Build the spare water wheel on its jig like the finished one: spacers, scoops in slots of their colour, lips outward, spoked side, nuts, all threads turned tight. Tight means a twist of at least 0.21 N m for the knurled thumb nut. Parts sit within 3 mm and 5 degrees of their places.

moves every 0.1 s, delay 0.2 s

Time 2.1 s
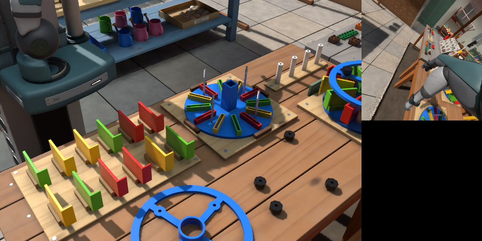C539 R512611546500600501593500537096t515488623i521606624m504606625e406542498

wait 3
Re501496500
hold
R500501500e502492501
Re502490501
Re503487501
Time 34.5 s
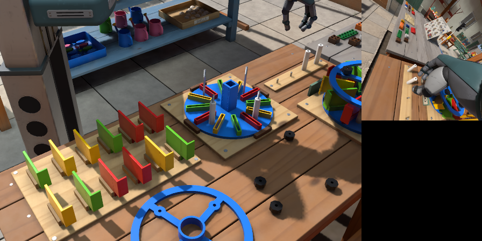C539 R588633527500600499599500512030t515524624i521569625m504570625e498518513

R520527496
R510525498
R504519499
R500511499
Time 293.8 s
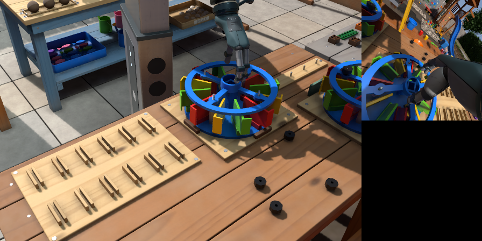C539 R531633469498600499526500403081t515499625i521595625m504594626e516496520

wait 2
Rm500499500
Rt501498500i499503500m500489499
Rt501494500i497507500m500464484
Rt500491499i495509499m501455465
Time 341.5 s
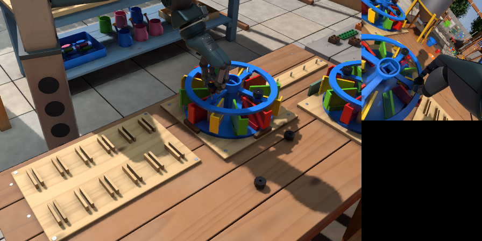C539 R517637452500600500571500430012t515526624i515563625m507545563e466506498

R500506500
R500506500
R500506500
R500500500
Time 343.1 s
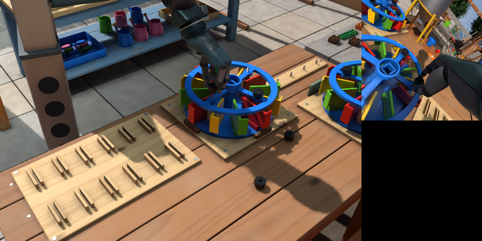C539 R517637452500600500571500430013t515526624i515563626m507545563e465506498

hold
R500502500
R499504500500499501500
R499506500
R499506501500500500500
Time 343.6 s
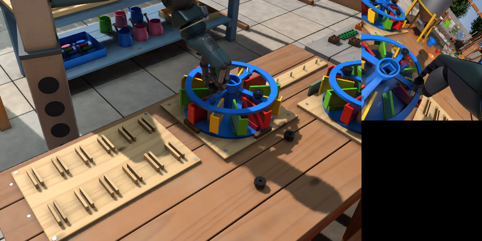C539 R517637452500600500571500430013t515526624i515563626m507545563e466506498

R500506501
R500506500
R500506499
R500506500
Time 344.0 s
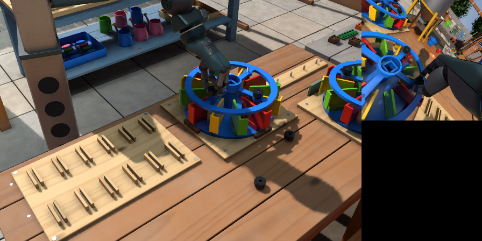C539 R517640452500600500572500430013t515526624i515563626m507545563e467507497

R500505500
hold
Rt501511498i502490497
hold
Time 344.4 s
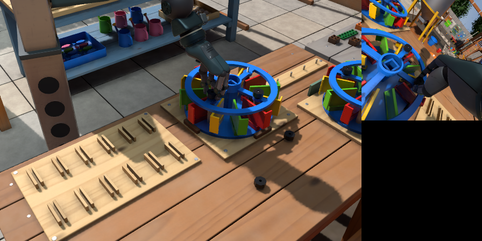C539 R517642452500600500572500430013t515526624i515563626m507545563e468509495

Rt500507498i501494498
Rt500504499i500497499
Rt500501500i500499500
Rt500499500i500501500
Rt500497500i500503500
Rt500494500i500509500m500500501
Rt500488500i500515500m500499505
Rt500493500i500511500m499500506
Rt500497500m499500506
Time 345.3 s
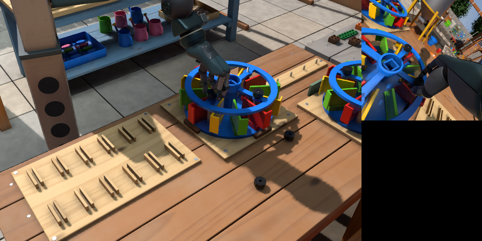C539 R517642452500600500572500430024t515519624i515571626m507544564e468509495

Rm499500506
Rm500499505
R500500500499500499500
R500498500496500496500
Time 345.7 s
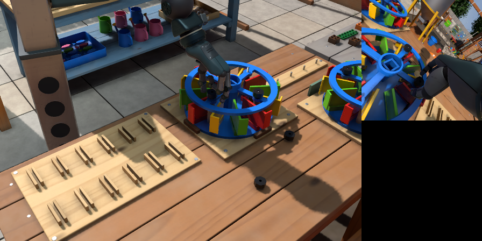C539 R517642452500600500572500430030t515516624i515577625m506544571e468509495

R500497500492500492500m500500501
R500496500490500490500
R500497500490500490500
R500498500492500492500
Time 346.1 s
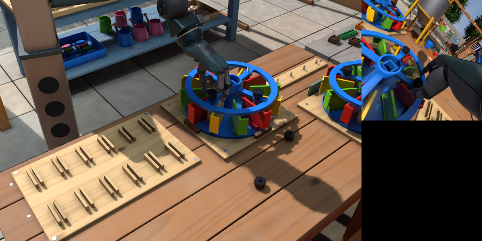C539 R517641452508599492571489431029t515516624i515577625m506543574e468509495

R500499500495500494500
R500499500
R500499500499500499500
hold
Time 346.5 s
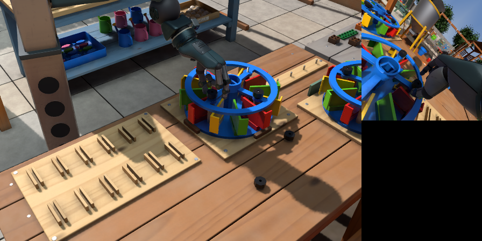C539 R518640451518597482569474432029t515516624i515577625m506543574e469512494

hold
R508500501500499500500
R516500502501498500500
R518499499500498500500
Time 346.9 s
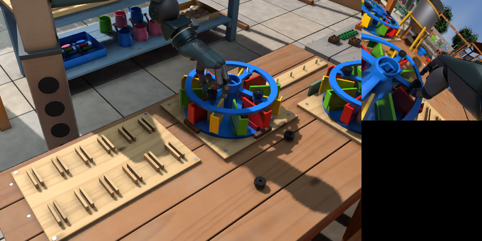C539 R518640451518597482569474433029t515516624i515577625m506543574e469512494

R515500494t501504500
R511500490
R507500487500501500500t498507500
R501500486500502500500t496508499
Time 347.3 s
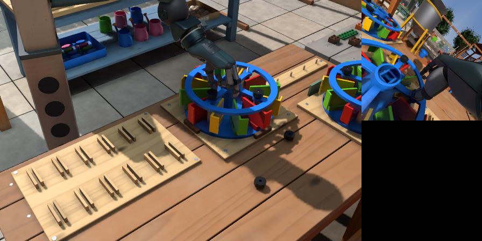C539 R525640451519597483571474434034t518512625i515577625m506543574e471513495

R495500486500503500500t494506499
R490500489500503500500t491504499
R487501493500502500500t490498500
R486502500500502500500t492494500
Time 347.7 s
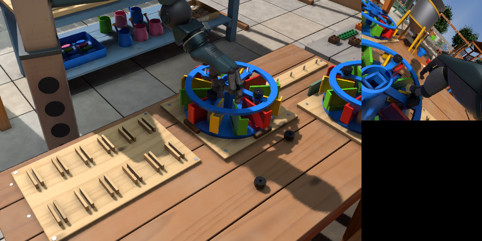C539 R525640445519597482568474432022t520523624i515577625m506543574e471514493

R486502505t494492501
R488502509t497490501
R492501513500499500500t500489501
R498501515500498500500t503490501
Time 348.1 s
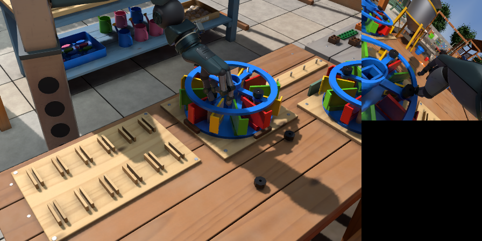C539 R519640445518597482566474430023t509522623i515577625m506543574e468513492

R504501514500497500500t506492501
R509501511500497500500t508495501
R512501508500497500500t510498501
R514501502500498500500t509503501
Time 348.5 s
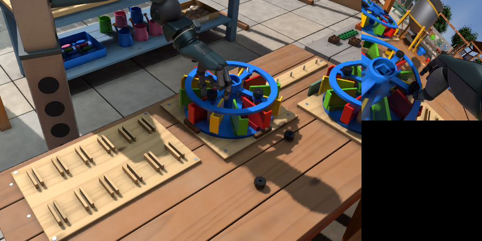C539 R520640450519597482569474432036t509510624i515577625m506543574e470512494

R514500497500498500500t507506500
R510500492500500500500t504508500
R506500488t501508500
R500500487500502500500t499507500
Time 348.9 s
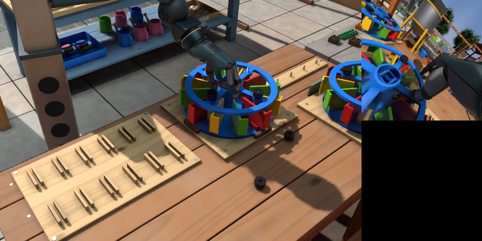C539 R525640450519597483571474434034t520511625i515577625m506543574e471513495

R496500487500502500500t495506499
R491500489500503500500t493504499
R487501493500503500500t491500500
R485501499t489495500
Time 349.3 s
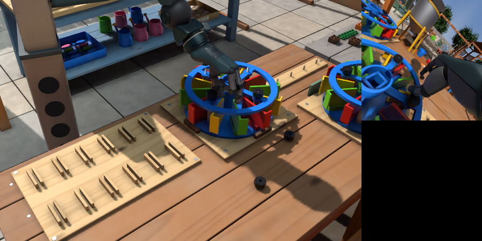C539 R525640445519597482569474432024t524521624i515577625m506543574e471514493

R486502505t490492501
R488502511t493489501
R492502514t497487501
R498502515500498500500t500488501
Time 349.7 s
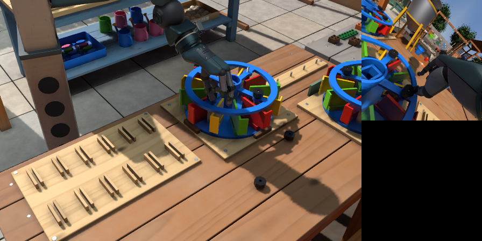C539 R519640444518597481567474430020t512525623i515577625m506543574e468513492

R504501514500497500500t503491501
R509500512500497500500t506494501
R512500508500497500500t508498501
R514501502500498500500t509502500
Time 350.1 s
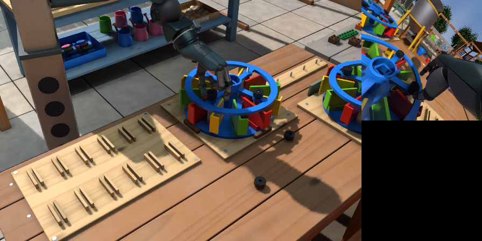C539 R519640450519597482569474432034t507511624i515577625m506543574e469512493

R514501497t508506500
R511500492t506509500
R507500489t503511500
R501500487500502500500t500512500
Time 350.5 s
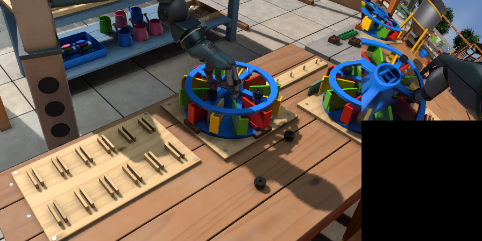C539 R525640450519597483571474434039t517507624i515577625m506543574e471513495

R496500486500503500500t496511500
R491500488500503500500t493508499
R487500493500502500500t491503500
R486501500500502500500t490497500
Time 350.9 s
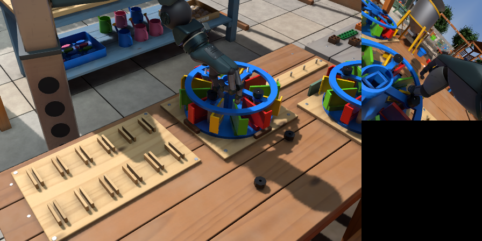C539 R524640444519597482568474431022t523523624i515577625m506543574e470514492

R486501505t492493501
R488502510t493490501
R492502513500499500500t497487501
R498502515500498500500t500487501
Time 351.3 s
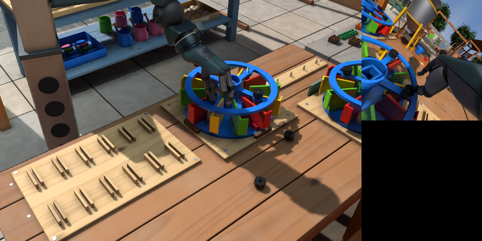C539 R519640444518597482566474430019t513527623i515577625m506543574e469513492

R503501514500497501500t503488501
R503501510t507492501
Rt509496501
R501500501t509500501
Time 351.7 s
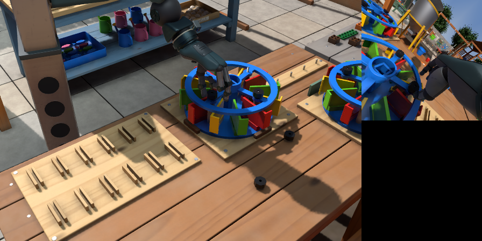C539 R519640450518597482569475432034t508511624i515577625m506543574e469512494

Rt506502500
Rt504504500
Rt502505500
Rt501506500
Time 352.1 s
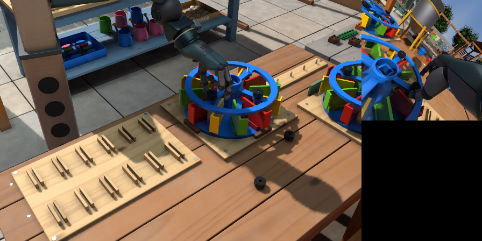C539 R519640450518597482569475432035t517510625i515577625m506543574e469512494

R504500502500499500500t500506500
R510500504500498500500t500507499
R513500502500498499500t500508499
R514500498t501509499
R512500493t500509499
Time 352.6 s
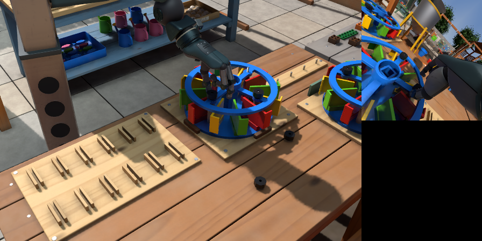C539 R522640451519597483570475433033t517512624i515577625m506543574e471512495

R509500488t498509500
R503500486499501500500
R497500486499502500500t495505500
R491500489500503500500t494501500
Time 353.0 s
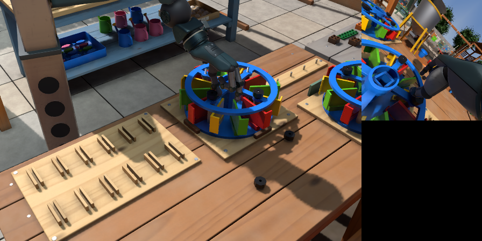C539 R526640448519597483570474433026t520519624i515577625m506543574e471514494

R488501492t493497500
R486501497500502501500t494493500
R486501503t495491500
R488501508t497489501
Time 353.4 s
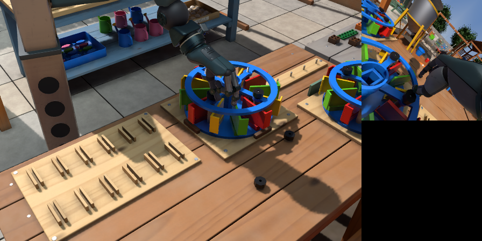C539 R522640443519596481567474431020t516526624i515577625m506543574e470514492

R491502512t499488501
R496502514500499500500t502488501
R502502515500498500500t504490501
R508501513500497500500t506494501
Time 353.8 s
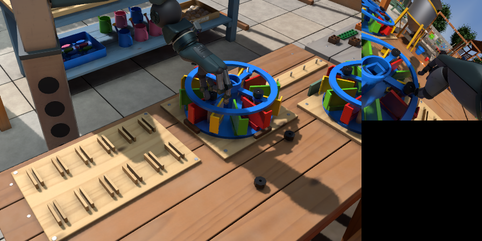C539 R518640447518597481567474431029t508516624i515577625m506543574e469512493

R512500510500497500500t508498501
R513500504500498500500t508502500
R514501498500499500500t507505500
R512501493t504507500
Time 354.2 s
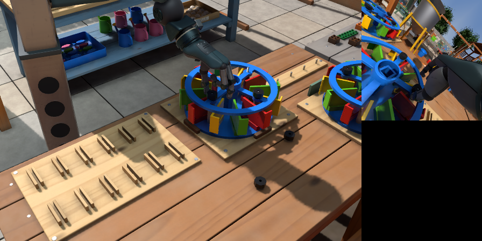C539 R522640451519597482570474434037t515508625i515577625m506543574e471512495

R508500490t501508500
R502500487500502500500t499510500
R497500486500503500500t496509500
R492500488500503500500t493508499
